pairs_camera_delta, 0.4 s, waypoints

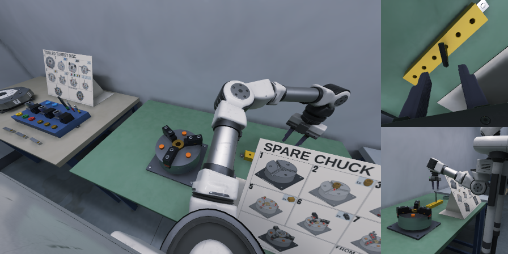R 448 68 568, -12 78 62, 60 55 -58, 38. Base. Camera 613, 0 -72 -70

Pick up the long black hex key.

position x=-4 y=+44 z=+34 rotation rx=+1.7 ry=+3.5 rz=-1.0 | base forward=+0 left=+0 turn_left=+0.0
